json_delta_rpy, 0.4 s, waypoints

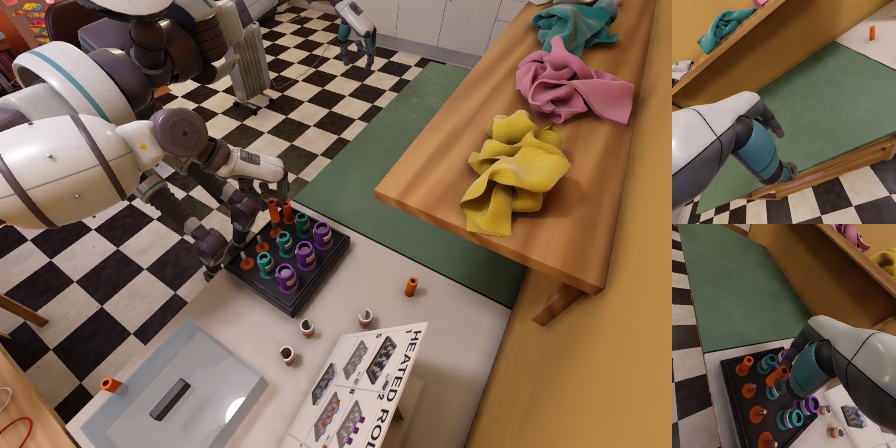R 569 -131 181, 2 0 -100, 78 63 1, 6, tips 22 39 153, 24 76 155, 9 55 79. L 489 447 240, 0 0 -100, -100 0 0, 34, tips 21 -21 153, 21 -95 155, 9 -54 93. Base. Camera 960 -480 722, -33 53 -78, 87 50 -3

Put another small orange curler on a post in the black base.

{"right": {"position": {"x": -24.1, "y": 5.6, "z": -12.0}, "rotation": {"roll": 0.1, "pitch": 0.8, "yaw": 1.5}, "grip": 0.00, "thumb": {"thumb_x": 0.7, "thumb_y": 10.6, "thumb_z": -3.0}, "index": {"index_x": 1.5, "index_y": -10.4, "index_z": -3.4}, "middle": {"middle_x": 0.0, "middle_y": 0.0, "middle_z": -0.1}}, "left": {"position": {"x": 0.6, "y": 0.0, "z": 0.0}, "rotation": {"roll": 0.1, "pitch": 0.0, "yaw": 0.0}, "thumb": {"thumb_x": 0.1, "thumb_y": 0.4, "thumb_z": 0.0}, "index": {"index_x": 0.1, "index_y": -0.8, "index_z": 0.0}, "middle": {"middle_x": 0.0, "middle_y": -0.3, "middle_z": -0.3}}, "base": {"forward": 0.0, "left": -0.1, "turn_left": 0.0}}
